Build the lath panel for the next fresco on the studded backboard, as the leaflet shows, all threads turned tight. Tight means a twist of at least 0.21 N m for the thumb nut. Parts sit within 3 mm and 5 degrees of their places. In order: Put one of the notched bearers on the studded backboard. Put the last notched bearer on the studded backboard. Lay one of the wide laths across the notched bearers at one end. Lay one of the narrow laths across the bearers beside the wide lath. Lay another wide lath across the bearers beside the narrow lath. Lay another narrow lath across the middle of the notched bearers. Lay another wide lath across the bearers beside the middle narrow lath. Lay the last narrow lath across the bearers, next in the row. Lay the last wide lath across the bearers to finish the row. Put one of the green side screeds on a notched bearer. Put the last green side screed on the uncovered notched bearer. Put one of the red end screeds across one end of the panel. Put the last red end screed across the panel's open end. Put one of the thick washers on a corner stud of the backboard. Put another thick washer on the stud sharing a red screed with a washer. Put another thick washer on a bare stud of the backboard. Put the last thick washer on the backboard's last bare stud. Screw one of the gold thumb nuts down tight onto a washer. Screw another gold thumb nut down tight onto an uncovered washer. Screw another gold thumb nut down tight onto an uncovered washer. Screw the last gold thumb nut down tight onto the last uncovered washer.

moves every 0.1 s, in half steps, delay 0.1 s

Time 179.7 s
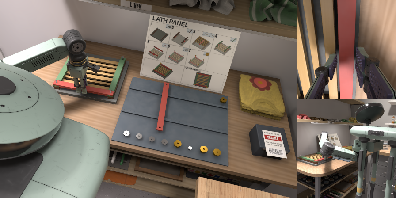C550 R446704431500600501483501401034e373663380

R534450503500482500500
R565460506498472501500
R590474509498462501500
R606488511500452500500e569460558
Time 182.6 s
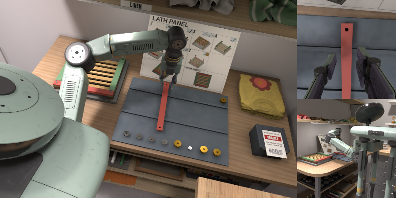C550 R539698432500600501599500484037e450653419

R489534425
R489540442
R492544460
R496538480
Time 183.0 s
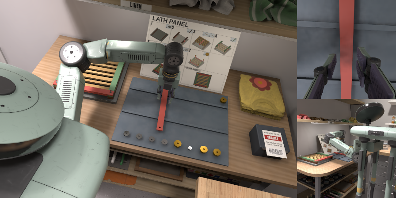C550 R537706418500600501599500484037e446654420

R498526490
R500512496
hold
hold
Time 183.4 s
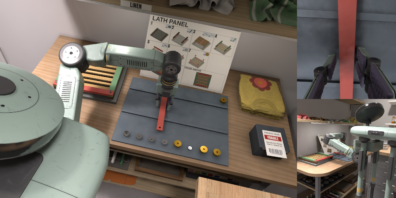C550 R536710416500600501599500484037e446655420

hold
R500500500500500500478
hold
hold
hold
